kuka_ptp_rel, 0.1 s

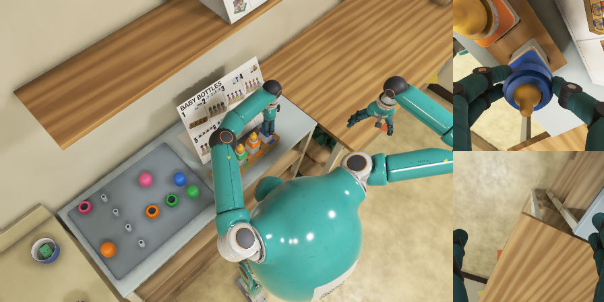R joints 84 146 -58 135 128 -96 -26, 151 -429 281, 0 0 -100, 75 66 0, 126, tips 0 -75 146, 12 74 147, -12 74 147. L joints 111 5 -83 57 -74 84 47, 427 -170 134, -2 -2 -100, 89 -45 -1, 41, tips 0 30 145, 12 -25 145, -12 -30 146. Torso joints 486. Base. Camera -221 445 1453, 41 -27 -87, -52 -85 2

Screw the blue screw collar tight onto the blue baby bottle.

R: PTP_REL {A1 -0.02, A2 -0.05, A3 0.06, A4 0.01, A5 0.02, A6 -0.01, A7 0.06}
L: PTP_REL {A1 -0.48, A2 -0.17, A3 0.81, A4 -0.41, A5 -0.70, A6 0.49, A7 -12.72}
L: GRIP(26.1)
